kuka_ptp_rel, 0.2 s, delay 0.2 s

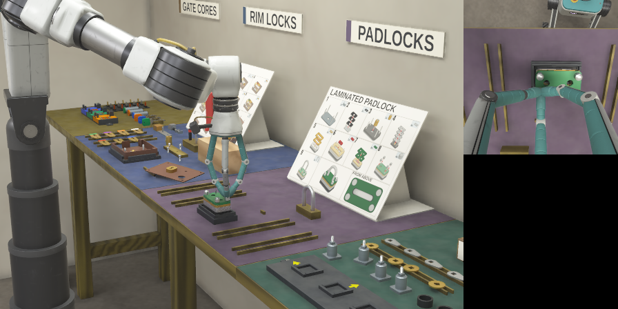R joints 59 54 -85 126 64 -85 5, 437 -193 70, 0 0 -100, 39 92 0, 0, tips 0 -5 199, 5 3 199, -5 3 200. Torso joints 496. Base. Camera -129 -1791 628, 33 91 -26, 94 -34 -1

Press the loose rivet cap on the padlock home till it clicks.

PTP_REL {A1 -0.01, A2 -0.03, A3 0.00, A4 0.03, A5 -0.03, A6 -0.03, A7 0.05}
GRIP(11.8)
SET_index({index_x 1.3, index_y 0.4, index_z 0.2})
